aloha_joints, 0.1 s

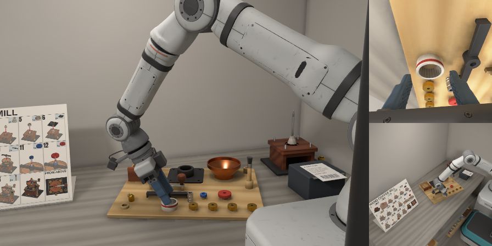R joints -41 54 89 -17 62 -21, 486 288 54, -13 -45 -88, 96 -28 1, 57. Torso joints 512. Base. Camera -391 449 488, 94 -23 -26, -25 -97 -3
[-0.708, 0.947, 1.555, -0.301, 1.077, -0.374, 0.52, 0.512, 0.000, 0.000, 0.000]

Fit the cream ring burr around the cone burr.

[-0.708, 0.975, 1.548, -0.305, 1.054, -0.368, 0.52, 0.512, 0.000, 0.000, 0.000]
